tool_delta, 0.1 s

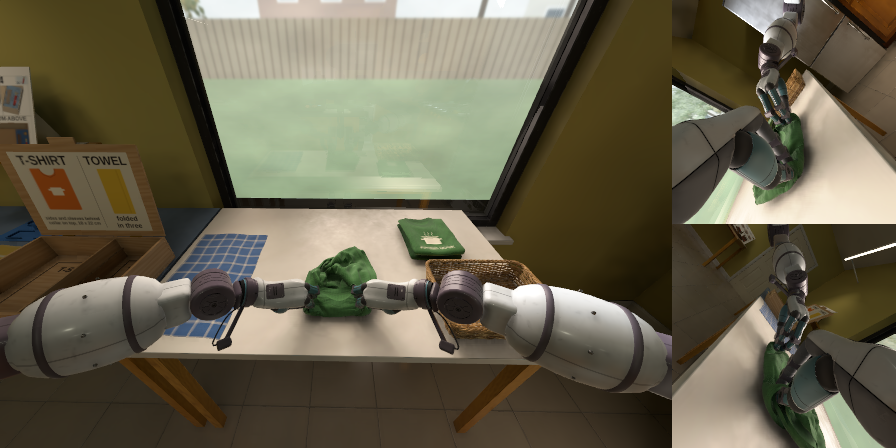R 78 538 386, -30 83 46, -93 -37 6, 0, tips 19 47 153, 28 66 155, 6 64 154. L -81 542 390, 31 84 45, -93 37 -4, 0, tips 21 -45 154, 29 -65 155, 6 -62 153. Base. Head 0 35. Camera 581, 0 57 82, 100 0 0

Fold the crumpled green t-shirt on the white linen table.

R500500500500500500527t502484500i501518500m500517500 L500500500t503471488i500522491m500506497 B500500500
